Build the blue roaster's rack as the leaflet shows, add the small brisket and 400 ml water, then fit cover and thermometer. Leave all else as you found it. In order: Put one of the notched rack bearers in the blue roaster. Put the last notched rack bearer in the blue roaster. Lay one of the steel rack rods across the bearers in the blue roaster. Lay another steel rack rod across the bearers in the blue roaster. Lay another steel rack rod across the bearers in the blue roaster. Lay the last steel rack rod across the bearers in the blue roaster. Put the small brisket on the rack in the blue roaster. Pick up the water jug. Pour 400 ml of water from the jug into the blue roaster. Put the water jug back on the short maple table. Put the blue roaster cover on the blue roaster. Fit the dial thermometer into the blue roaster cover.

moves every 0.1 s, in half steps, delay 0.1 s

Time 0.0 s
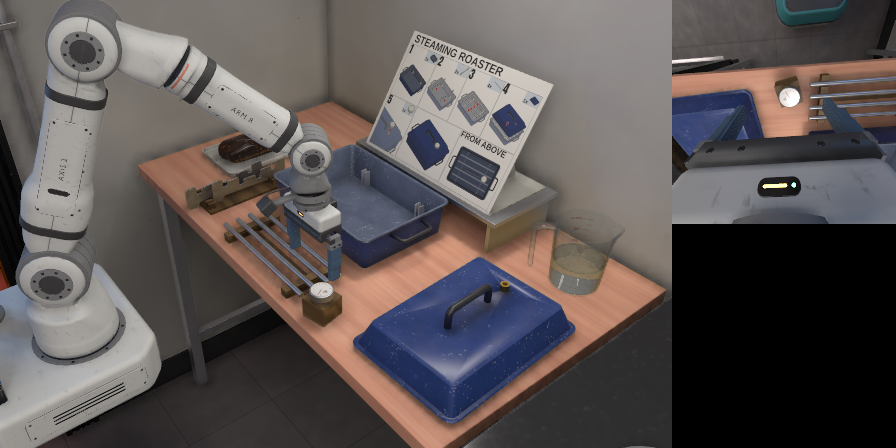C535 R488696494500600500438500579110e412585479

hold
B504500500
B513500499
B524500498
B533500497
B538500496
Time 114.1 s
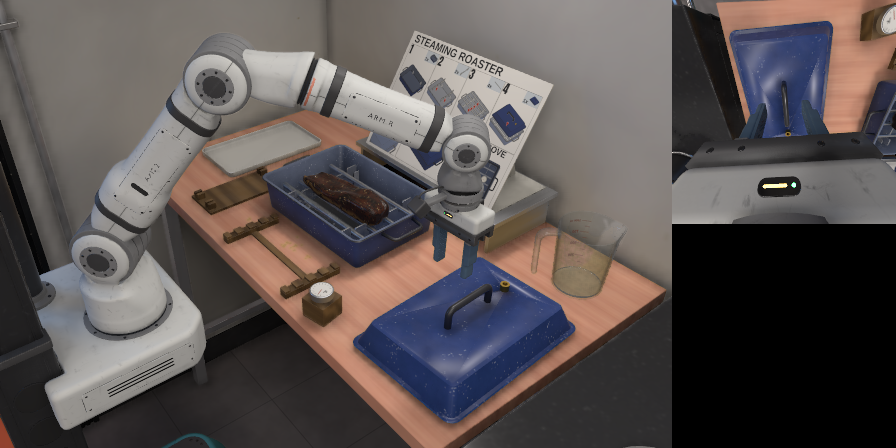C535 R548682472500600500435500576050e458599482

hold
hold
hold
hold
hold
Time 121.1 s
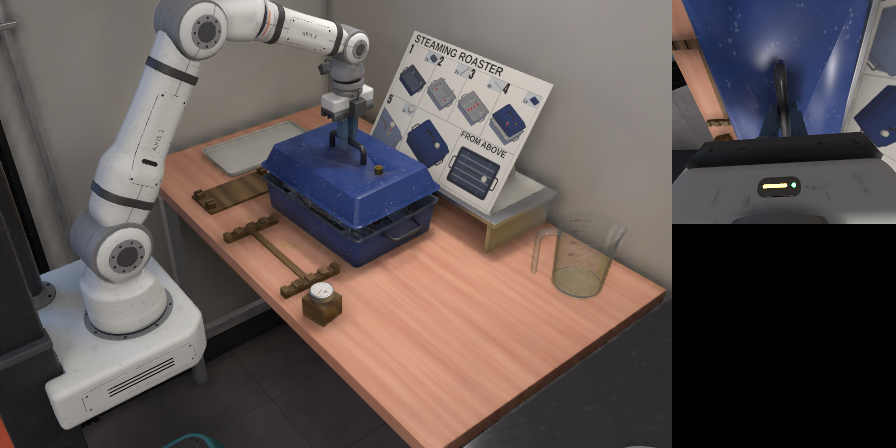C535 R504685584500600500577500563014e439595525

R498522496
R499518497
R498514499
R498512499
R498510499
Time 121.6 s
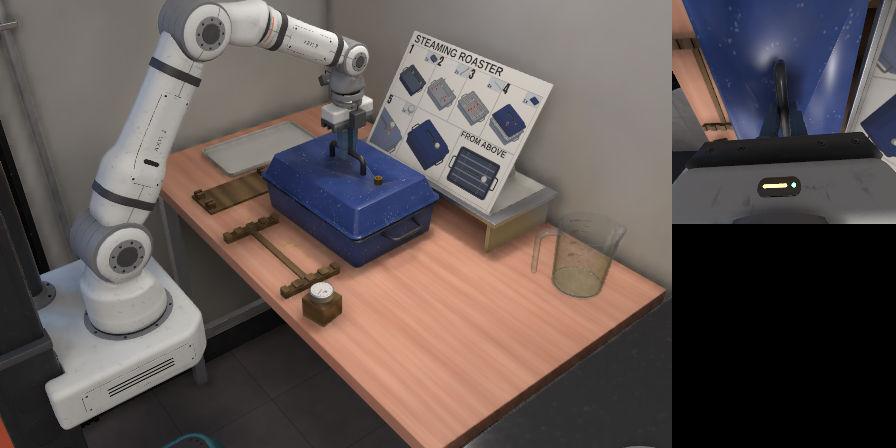C535 R504692584500600500577500563014e440596526

R498508499
R498506499
hold
hold
hold
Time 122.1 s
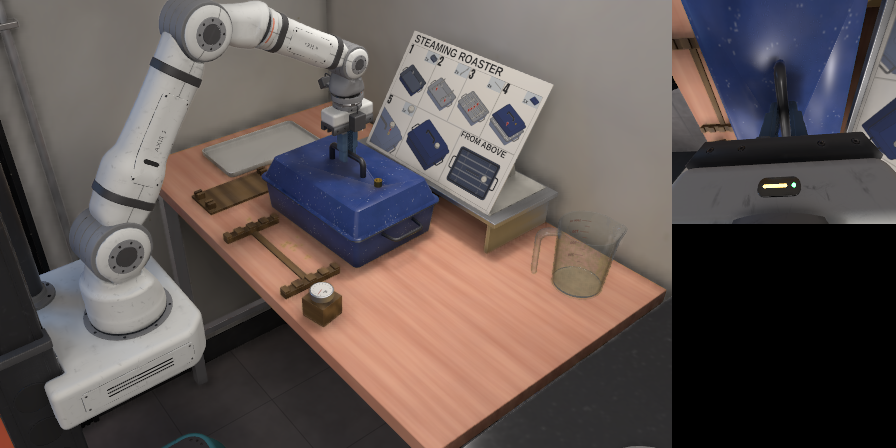C535 R504693584500600500577500563014e441597526

hold
hold
hold
hold
hold
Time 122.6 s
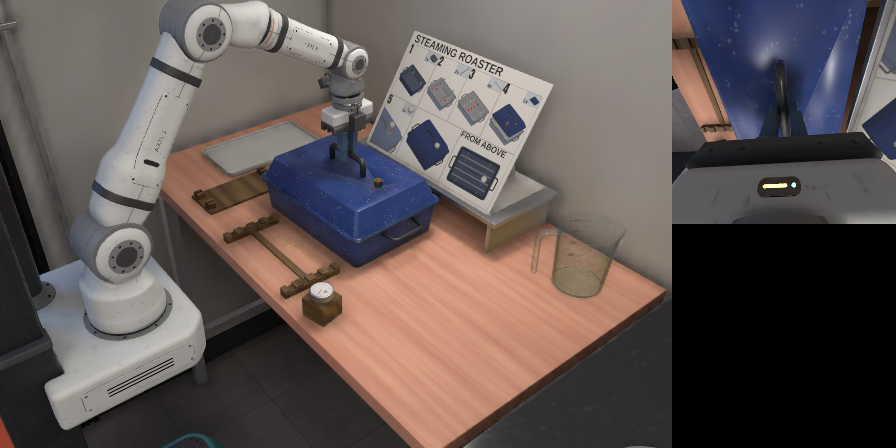C535 R504693584500600500577500563014e441597526

hold
R498504499500500500518
R498508499
R498506499
R500500500
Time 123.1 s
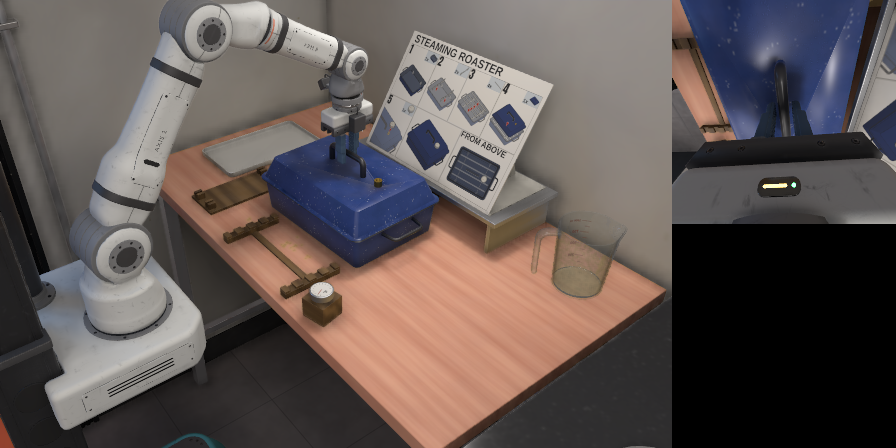C535 R504694584500600500577500563027e441597526

R500494500
R501494498
hold
R498498499
hold
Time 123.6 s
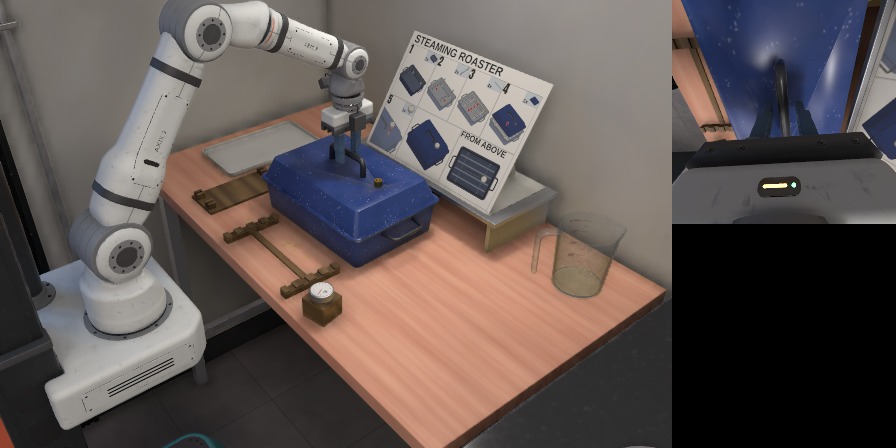C535 R504693584500600500577500563032e441597526

hold
R500478500
R501454496
R497436476
R492436451
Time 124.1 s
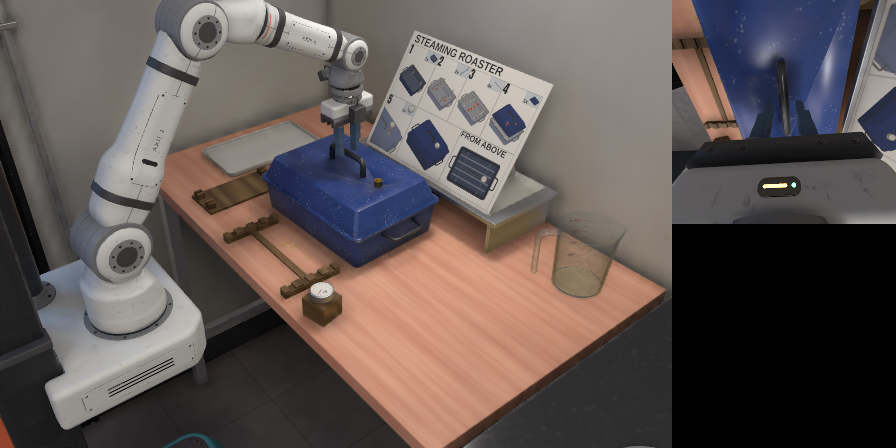C535 R504687583500600500577500563032e439595525

R489462424
R484496407
R485516398
R484518395
R483518397
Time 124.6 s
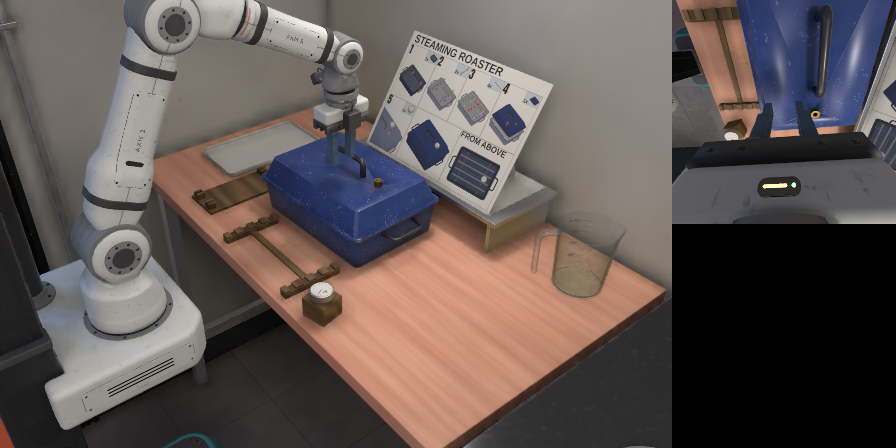C535 R501682561500600501577499563032e431588512

R483518397
R483520397
R483524397497500501505
R484528399
R486532401500500500515
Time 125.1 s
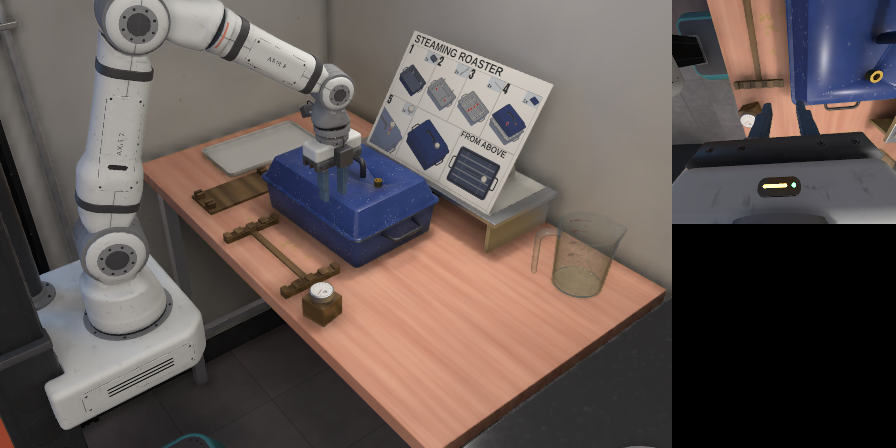C535 R496688533500600500577500564037e423583500

R486538403500500500500
R485542405498500499515
R486546411
R487544416500500500508
R489536434
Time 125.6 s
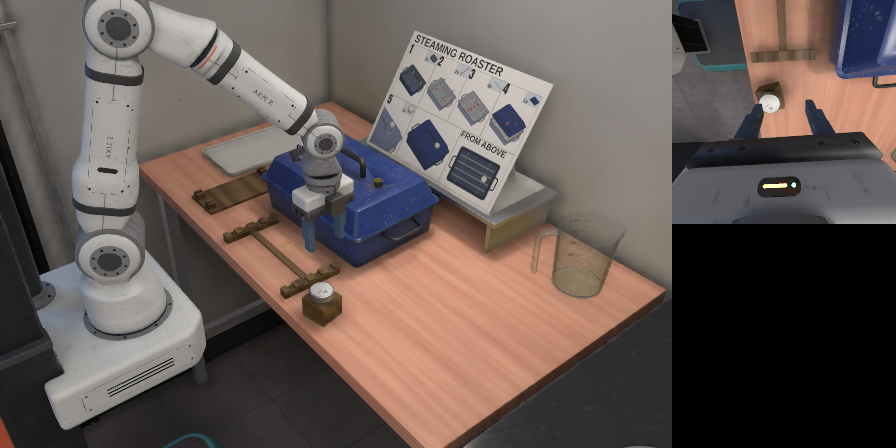C535 R492699508500600500577499564065e421582493

R493526454
R496514478497500501500
R500504493
hold
hold
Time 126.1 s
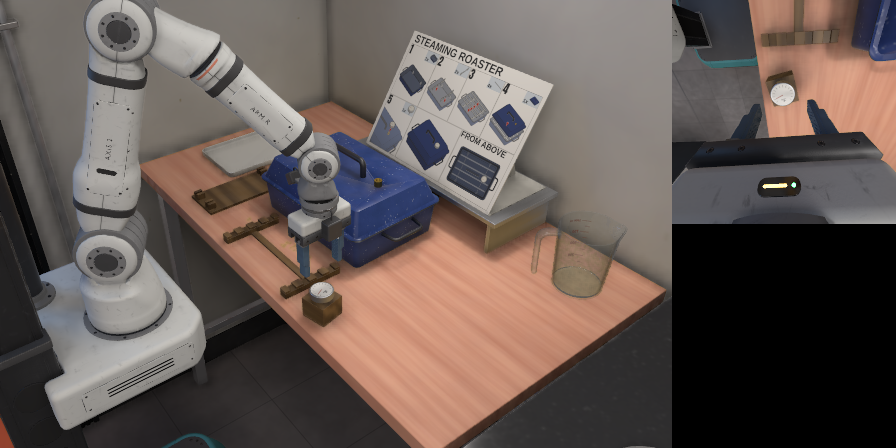C535 R491703500500600500577500564066e422582491

hold
hold
hold
hold
R499524497500500500497
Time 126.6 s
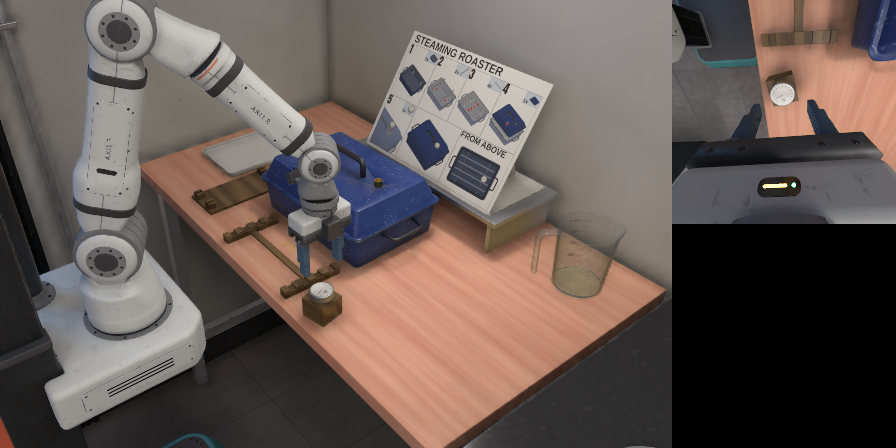C535 R491703500500600500577500564066e423582491

R499548494500500500496
R499560494
R498560496
R497554498
R498544499
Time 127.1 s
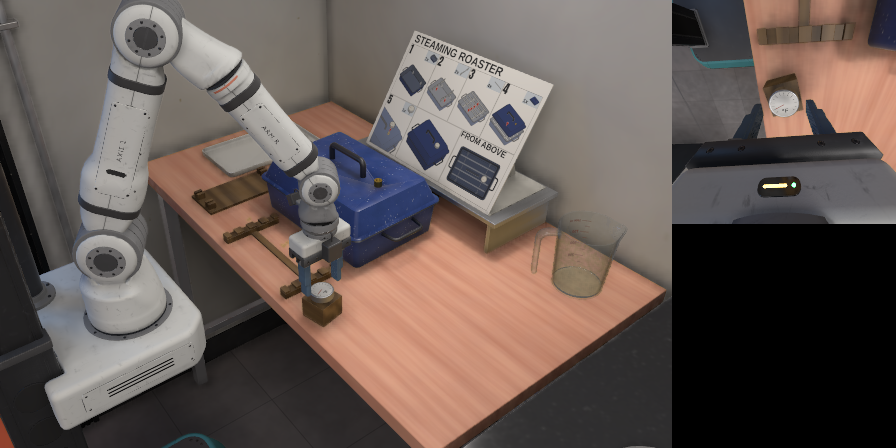C535 R491716499500600500577500564062e431585492

R500524500
R500508500
hold
R500500500500500500460
R500500500500500500460
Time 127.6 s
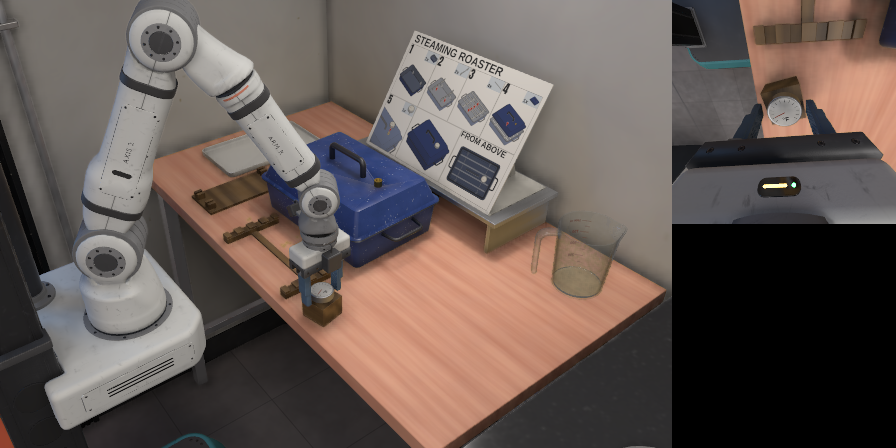C535 R491721499500600500577500564062e436587493

R500498500500500500460
R500498500500500500460
R500500500500500500460
R500500500500500500490
R500500500500500500490
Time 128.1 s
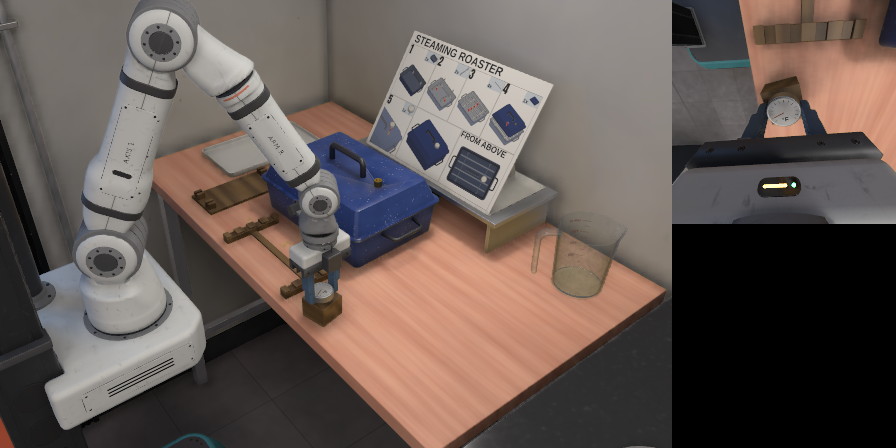C535 R491721499500600500577500564046e436587493

R500500500500500500490
hold
hold
hold
hold
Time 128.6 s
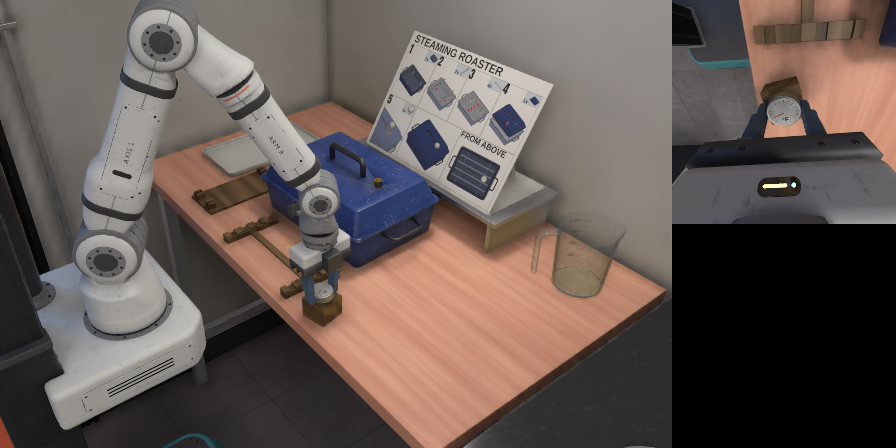C535 R491721499500600500577500564046e436587493

R500476500
R500450500
R498432499
R500426500
R500414500
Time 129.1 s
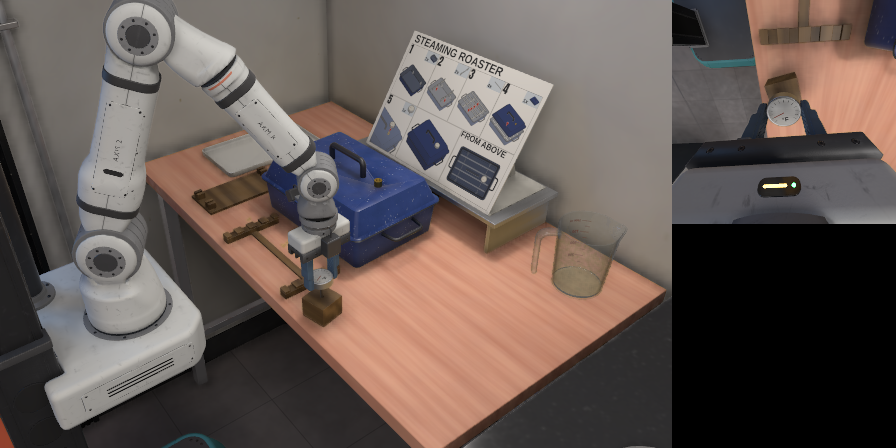C535 R491710499500600500577500564046e429584492

R502402504
R510402524
R524412550
R536434575
R542454591
